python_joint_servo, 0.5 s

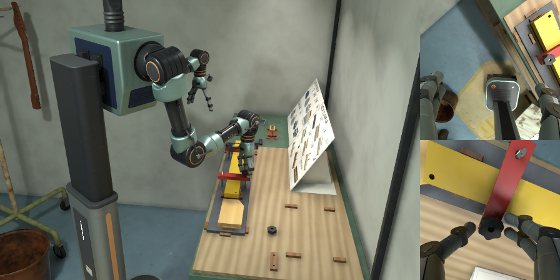R joints 8 0 92 0 -100 -61, 463 -240 113, 0 0 -100, 49 87 0, 40, tips 0 -29 145, 12 28 147, -12 28 147. L joints 39 -7 75 -6 -114 92, 593 181 268, 0 0 -100, 0 -100 0, 126, tips 0 75 145, 12 -74 147, -12 -74 147. Torso joints 881. Base. Camera -649 -1174 936, 63 65 -42, 72 -70 0
right.servo_j([0.145, -0.001, 1.607, -0.003, -1.751, -1.064])
right.gripper.move(0.040)
right.move_thumb(0.000, -0.029, 0.145)
right.move_index(0.012, 0.028, 0.147)
right.move_middle(-0.012, 0.028, 0.147)
left.servo_j([0.672, -0.126, 1.311, -0.106, -1.984, 1.605])
left.gripper.move(0.126)
left.move_thumb(0.000, 0.075, 0.145)
left.move_index(0.012, -0.074, 0.147)
left.move_middle(-0.012, -0.074, 0.147)
torso.move(0.881)
base.move(0.000, 0.000, 0.000)

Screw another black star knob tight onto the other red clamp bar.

right.servo_j([0.151, -0.005, 1.599, -0.010, -1.750, -2.190])
right.gripper.move(0.041)
right.move_index(0.012, 0.029, 0.147)
right.move_middle(-0.012, 0.029, 0.146)
